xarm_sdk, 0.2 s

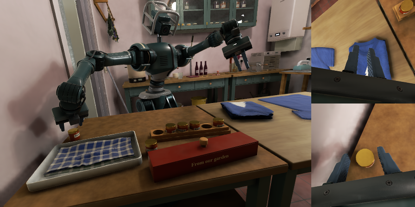R 217 -700 887, -67 -2 -74, -4 100 0, 57. L 631 -48 1066, 43 -19 -88, -88 -30 -36, 18. Base. Camera 888 -768 1105, -76 60 -26, 64 77 -8
right.set_servo_cartesian([217.1, -700.2, 886.5, -180.0, -42.3, -178.0])
right.set_gripper_position(441)
left.set_servo_cartesian([631.2, -48.2, 1066.0, -157.6, -17.1, -78.4])
left.set_gripper_position(142)
base.move(0.0, 0.0, 0.0)

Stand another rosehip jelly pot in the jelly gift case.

right.set_servo_cartesian([217.1, -700.2, 867.5, -179.7, -42.3, -178.1])
left.set_servo_cartesian([631.3, -48.3, 1065.9, -157.6, -17.1, -78.4])
base.move(0.0, -0.2, 0.0)
